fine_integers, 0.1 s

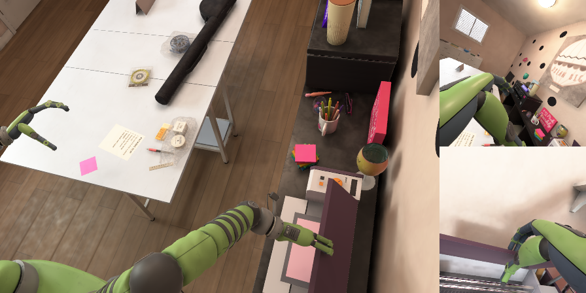R 458 -778 243, 10 -46 -88, -25 -87 43, 51, tips 15 8 146, 23 73 144, 6 74 144. L 547 79 498, 21 -89 -39, -96 -12 -24, 118, tips 15 27 141, 23 -110 144, 6 -110 144. Camera 136 -763 1326, 46 30 -84, 30 -94 -17
45765,-77819,24281,26484,-2986,2114,5092,1507,770,14595,2346,7334,14362,598,7390,14406,54680,7894,49813,15545,-16078,12672,11810,1511,2746,14094,2315,-11017,14383,613,-11026,14370

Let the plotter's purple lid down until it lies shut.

45770,-73970,21052,26515,-2997,2076,5066,1518,762,14598,2344,7271,14372,598,7194,14305,54678,7886,49817,15544,-16067,12689,11810,1511,2746,14094,2315,-11017,14383,613,-11026,14370
